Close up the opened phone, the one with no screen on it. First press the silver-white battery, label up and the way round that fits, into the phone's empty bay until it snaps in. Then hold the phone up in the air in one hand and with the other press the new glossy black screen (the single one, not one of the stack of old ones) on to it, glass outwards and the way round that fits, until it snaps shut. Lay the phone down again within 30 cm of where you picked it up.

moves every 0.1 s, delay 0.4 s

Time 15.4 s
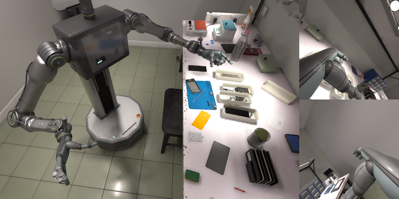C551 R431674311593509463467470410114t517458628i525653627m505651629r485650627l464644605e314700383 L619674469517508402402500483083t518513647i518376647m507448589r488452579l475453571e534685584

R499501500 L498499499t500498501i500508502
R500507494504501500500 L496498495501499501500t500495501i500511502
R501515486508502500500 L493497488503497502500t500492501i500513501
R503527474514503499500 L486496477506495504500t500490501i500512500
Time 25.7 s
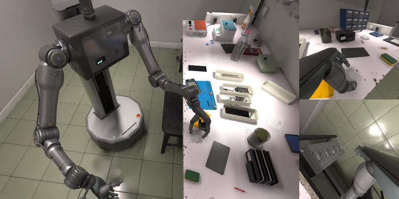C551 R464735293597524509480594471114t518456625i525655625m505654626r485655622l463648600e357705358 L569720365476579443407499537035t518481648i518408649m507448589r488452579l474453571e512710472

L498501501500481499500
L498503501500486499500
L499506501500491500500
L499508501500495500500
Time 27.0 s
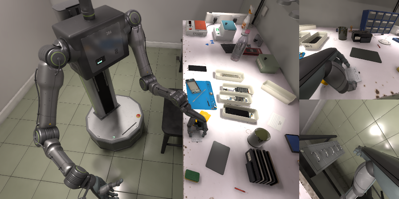C551 R464735293597524509480594471114t518456625i525655625m505654626r485655622l463648600e357705358 L569723365499579439400499501035t518481648i518408649m507448589r488452579l474453571e497711466

Lt500496500i500504500
Li500505500
Lt500496500
Lt499496500i499505500
Lt499496500i499500500
Lt499496500
Lt499495500
Lt499495500
Lt499495500i500501500
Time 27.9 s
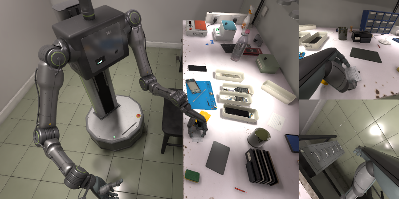C551 R464735293597524509480594471114t518456625i525655625m505654626r485655622l463648600e357705358 L569723365499579438400500501029t519476648i518410649m508448589r488452579l474453571e497711466

Lt499494500
hold
Lt499493499
Lt499493499
Lt499493499
hold
Lt498499500
Lt499494498i501507499m500500499r500500499
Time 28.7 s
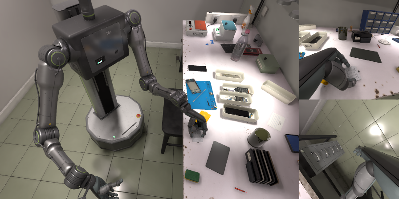C551 R464735293597524509480594471114t518456625i525655625m505654626r485655622l463648600e357705358 L569723365499579438400499501025t519471649i518409649m508448589r488452579l474453571e497711465

Lt499487496i501515497m500500496r500500497l501500497
Lt500479494i502522496r500500496
Lm500500496l501499497
L500500502m500500496r500500497l501499497
L500498501m500500496r500500497
L500493501m500500496r500500497l500500497
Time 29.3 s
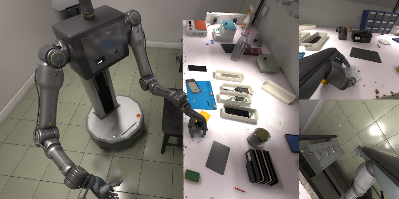C551 R464735293597524509480594471114t518456625i525655625m505654626r485655622l463648600e357705358 L569723365499579438400499501021t519470648i518412649m508448586r488452577l475453569e497711465

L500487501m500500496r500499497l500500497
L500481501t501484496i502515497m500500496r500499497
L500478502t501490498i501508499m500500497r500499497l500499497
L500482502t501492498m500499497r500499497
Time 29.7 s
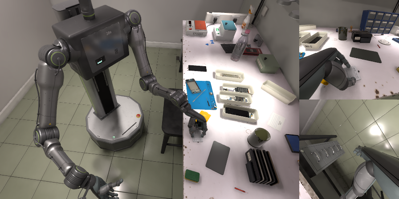C551 R464735293597524509480594471114t518456625i525655625m505654626r485655622l463648600e357705358 L569722365499579439400499501021t519469648i518413649m508448581r488452573l475452566e497711465

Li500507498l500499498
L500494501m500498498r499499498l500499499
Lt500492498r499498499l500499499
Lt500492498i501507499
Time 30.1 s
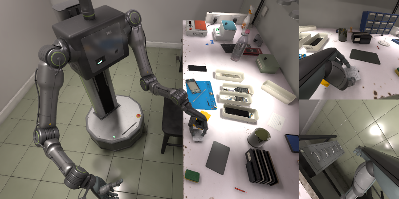C551 R464735293597524509480594471114t518456625i525655625m505654626r485655622l463648600e357705358 L569717365499579439400499501021t518469648i519412650m508448576r489451569l474451562e498710464

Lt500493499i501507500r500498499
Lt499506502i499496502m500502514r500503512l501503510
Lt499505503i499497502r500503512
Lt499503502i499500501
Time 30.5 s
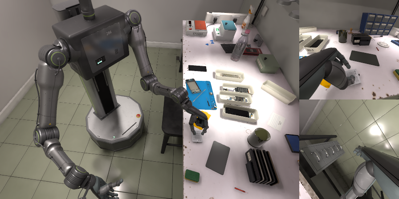C551 R464735293597524509480594471114t518456625i525655625m505654626r485655622l463648600e357705358 L569716365498579439400499501010t519461646i519420647m508446574r488450567l474450561e498710464

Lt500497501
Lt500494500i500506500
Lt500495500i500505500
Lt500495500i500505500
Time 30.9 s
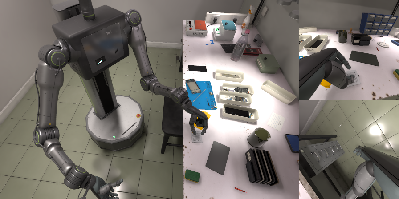C551 R464735293597524509480594471114t518456625i525655625m505654626r485655622l463648600e357705358 L569716365498579439400499501012t518464648i518419649m508448588r488452578l475453570e498710464

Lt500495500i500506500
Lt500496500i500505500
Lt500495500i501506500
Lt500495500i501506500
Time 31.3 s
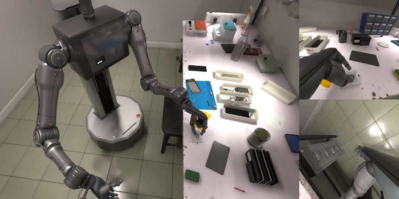C551 R464735293597524509480594471114t518456625i525655625m505654626r485655622l463648600e357705358 L569716365498579439400499501004t518458648i518425649m508448588r488452579l475453571e498710464

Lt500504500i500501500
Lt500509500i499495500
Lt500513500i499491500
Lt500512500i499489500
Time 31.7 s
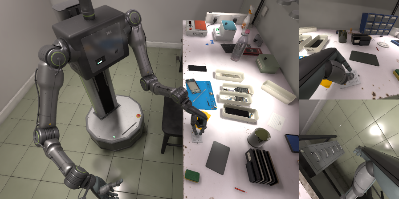C551 R464735293597524509480594471114t518456625i525655625m505654626r485655622l463648600e357705358 L569716365498579439400499501000t518453648i519431650m508448588r488452579l475453571e498710464

Lt500512500i499489500
Lt500512500i500488500
Lt500512500i500488500
Lt500511500i500489500
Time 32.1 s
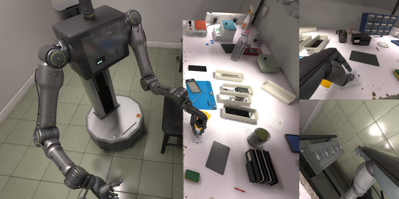C551 R464735293597524509480594471114t518456625i525655625m505654626r485655622l463648600e357705358 L569716365498579439400499501009t518463648i518425649m508448588r488452579l475453571e498710464

hold
hold
hold
hold
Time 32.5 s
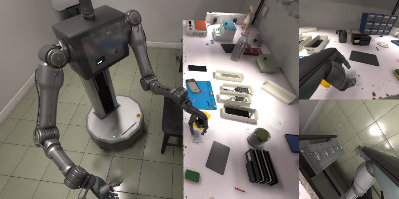C551 R464735293597524509480594471114t518456625i525655625m505654626r485655622l463648600e357705358 L569716365498579439400499501030t518478648i518411650m508448588r488452579l475453571e498710464

hold
L501501500500501500500
L502503500500503500500
L503504499500504500500
L503505499500505500500
L502503499
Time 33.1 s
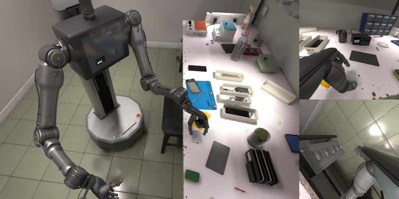C551 R464735293597524509480594471114t518456625i525655625m505654626r485655622l463648600e357705358 L569716365498579439400499502036t518481648i518407649m508448588r488452579l475453571e499710464

hold
hold
hold
L500502501t500499500i500501500
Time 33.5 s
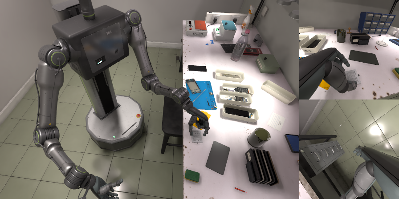C551 R464735293597524509480594471114t518456625i525655625m505654626r485655622l463648600e357705358 L570717364496579439400499506036t518481648i518407649m508448588r488452579l475453571e501710465

L500505501
L500508501
L500510501
L500511501
L500510501
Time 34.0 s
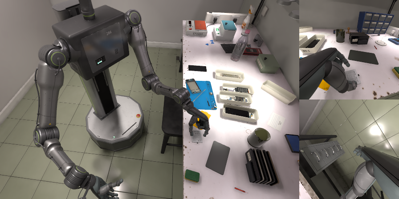C551 R464735293597524509480594471114t518456625i525655625m505654626r485655622l463648600e357705358 L570719364495579439400499507035t518481648i518408649m508448588r488452579l475453571e501710465

L500508501
L500505502
hold
hold
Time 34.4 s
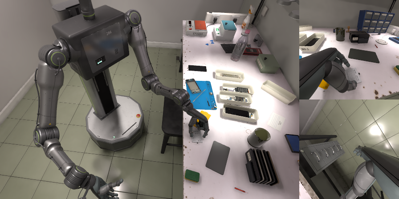C551 R464735293597524509480594471114t518456625i525655625m505654626r485655622l463648600e357705358 L570722364495579439400499507034t518480648i518408649m508448588r488452579l475453571e500710466

hold
Lt499496500i499504500
Lt499495500i499505500
hold
Lt499495500i500506500
